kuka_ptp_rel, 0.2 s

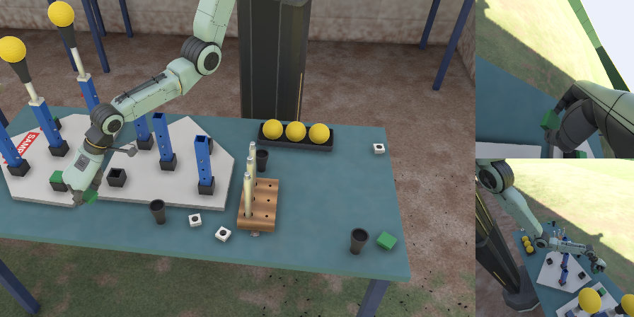R joints 16 22 66 -6 -51 -19, 696 -201 83, -5 -30 -95, 100 -2 -5, 20, tips 19 30 148, 20 84 149, 8 54 76, -14 52 67. Torso joints 711. Base. Camera 1123 605 991, -60 -38 -71, -50 86 -3

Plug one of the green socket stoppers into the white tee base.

PTP_REL {A1 -1.75, A2 -0.52, A3 2.60, A4 -8.65, A5 -5.45, A6 14.34}
GRIP(4.2)
